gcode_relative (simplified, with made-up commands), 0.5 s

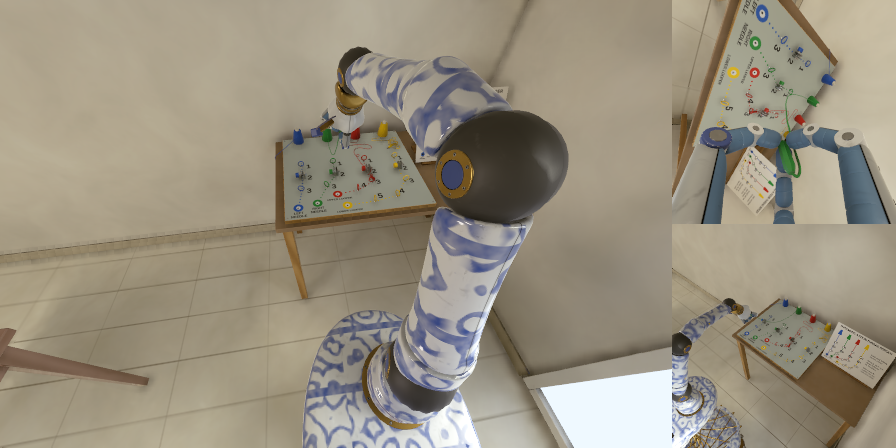R 637 58 1133, 59 4 -80, 80 4 59, 8, tips 0 -13 132, 10 6 132, -10 6 132. Base. Head -6 51. Camera 15 142 1504, 62 -7 -78, -11 -99 0

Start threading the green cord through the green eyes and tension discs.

G91 G1 X27.2 Y55.3 Z52.1 A0.0 B2.4 C-1.2 S6.1
